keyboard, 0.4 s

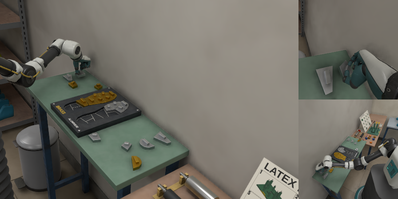R -330 801 1636, 2 100 7, 25 -7 97, 6, tips 18 30 107, 18 60 108, 6 43 70, -10 40 62, -21 40 56. Base. Camera 829, 3 50 86, 100 -7 0

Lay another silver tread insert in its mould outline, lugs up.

> d17 r22 s30 e8 x6 middle 0 0 -3 ring 0 0 -2 little 0 0 -2
